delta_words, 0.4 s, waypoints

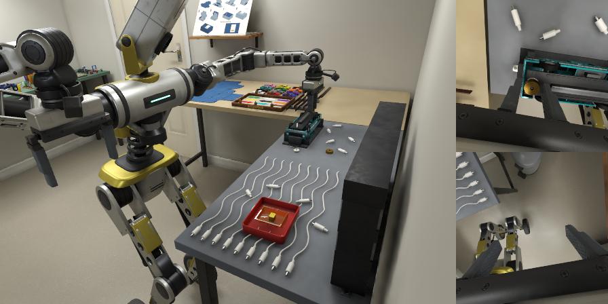R -289 252 483, 0 100 0, -63 0 -78, 110. L 336 416 1211, 0 100 0, -59 0 -81, 34. Base. Camera 510, -3 45 89, 100 7 0

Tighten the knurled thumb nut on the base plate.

R right 0 L right 0 cw 34 close 34 B500500500
